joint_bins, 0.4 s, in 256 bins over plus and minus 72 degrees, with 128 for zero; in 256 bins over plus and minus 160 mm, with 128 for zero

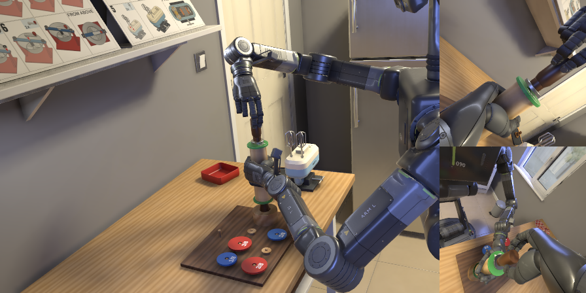R joints 98 35 -75 74 126 -95 -63, 471 -132 350, -1 0 -100, -35 94 0, 30, tips 15 24 124, 24 69 125, 6 69 125, -10 40 63, -22 39 57. L joints 44 17 -67 96 -7 -13 142, 469 -167 217, -4 -100 0, -100 4 0, 5, tips 15 -31 122, 21 -57 123, 5 -46 120, -12 -52 120, -27 -82 110. Torso joints 341. Base. Camera 196 1092 751, 29 -89 -35, -96 -26 -12

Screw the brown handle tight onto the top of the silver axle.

128 129 128 129 128 129 130 64 129 131 128 128 126 128 128 125 128 128 128 130 129 128 129 128 128 128 128 128 128 128 0 128 128 128 128 128 128 128 128 128 128 128 128 128 128 128 128 128 128 128
